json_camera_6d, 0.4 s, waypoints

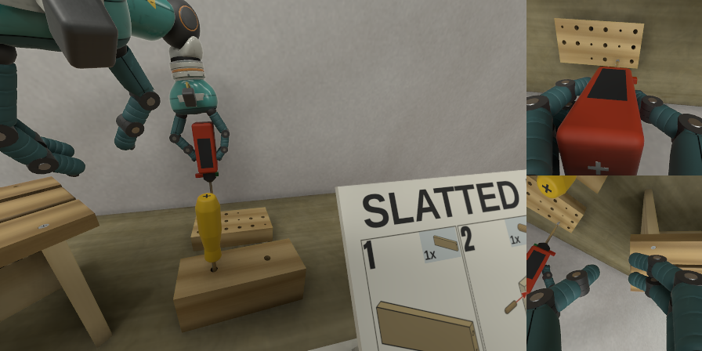R -162 -30 181, -31 66 68, -60 42 -68, 30, tips 0 -24 145, 12 23 147, -12 23 147. L -129 -48 418, 8 92 39, -98 15 -15, 34, tips 0 23 143, 12 -28 146, -12 -28 147. Base. Head 0 22. Camera 1071, 0 -93 -37
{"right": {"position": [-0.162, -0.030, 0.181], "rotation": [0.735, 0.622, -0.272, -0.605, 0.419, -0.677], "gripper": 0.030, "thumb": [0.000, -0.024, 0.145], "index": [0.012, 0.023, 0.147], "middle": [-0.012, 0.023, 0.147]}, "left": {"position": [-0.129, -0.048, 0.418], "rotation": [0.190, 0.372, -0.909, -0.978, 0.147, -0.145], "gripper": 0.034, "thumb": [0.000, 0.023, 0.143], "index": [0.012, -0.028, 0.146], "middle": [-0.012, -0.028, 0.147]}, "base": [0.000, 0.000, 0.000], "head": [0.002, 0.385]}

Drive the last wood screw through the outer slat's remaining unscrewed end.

{"right": {"position": [-0.162, -0.029, 0.181], "rotation": [0.735, 0.621, -0.272, -0.605, 0.418, -0.678], "gripper": 0.030, "thumb": [0.000, -0.025, 0.145], "index": [0.012, 0.024, 0.147], "middle": [-0.012, 0.023, 0.147]}, "left": {"position": [-0.129, -0.041, 0.420], "rotation": [0.190, 0.367, -0.911, -0.979, 0.144, -0.146], "gripper": 0.020, "thumb": [0.000, -0.019, 0.117], "index": [0.012, 0.012, 0.128], "middle": [-0.012, 0.012, 0.129]}, "base": [0.000, 0.000, 0.000], "head": [0.003, 0.385]}
